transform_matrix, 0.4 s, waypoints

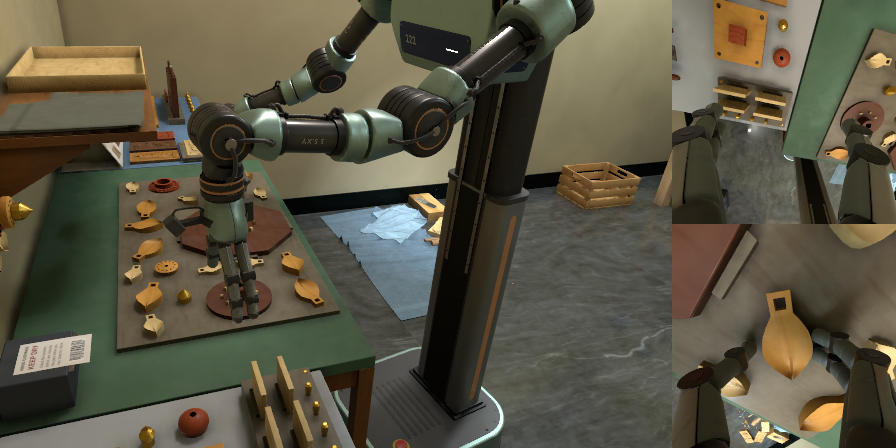R 382 -570 28, 0 -1 -100, 57 -82 1, 60, tips 0 -39 145, 12 38 146, -12 38 146. L 656 237 261, 0 0 -100, 0 -100 0, 126, tips 0 75 145, 12 -74 147, -12 -74 147. Base. Camera 854 883 720, -45 -76 -47, -87 48 5
right matrix: 0.825 0.565 0.003 0.382 0.565 -0.825 -0.008 -0.570 -0.002 0.008 -1.000 0.028; gripper: 0.060; thumb: 0.000 -0.039 0.145; index: 0.012 0.038 0.146; middle: -0.012 0.038 0.146
left matrix: 1.000 0.001 -0.002 0.656 0.001 -1.000 0.001 0.237 -0.002 -0.001 -1.000 0.261; gripper: 0.126; thumb: 0.000 0.075 0.145; index: 0.012 -0.074 0.147; middle: -0.012 -0.074 0.147
base: 0.000 0.000 0.000

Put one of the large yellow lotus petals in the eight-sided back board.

right matrix: 0.825 0.565 0.002 0.382 0.565 -0.825 -0.008 -0.571 -0.002 0.008 -1.000 0.028; gripper: 0.058; thumb: 0.000 -0.037 0.145; index: 0.012 0.036 0.146; middle: -0.012 0.036 0.146
left matrix: 1.000 0.000 -0.001 0.656 0.000 -1.000 0.001 0.237 -0.001 -0.001 -1.000 0.262
